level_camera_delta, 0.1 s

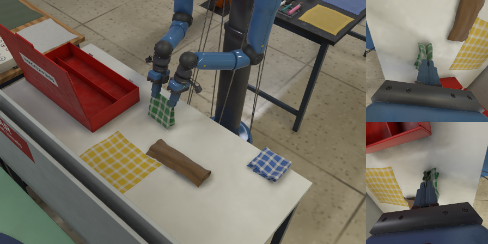R -95 1188 1311, -17 96 -23, 64 28 71, 5. L -16 1176 1242, -28 95 -13, -65 -29 -71, 4. Base. Camera 1305, 2 72 69, 100 -3 0

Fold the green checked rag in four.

R512504514498500502502 L512505514499500502496 B500500500
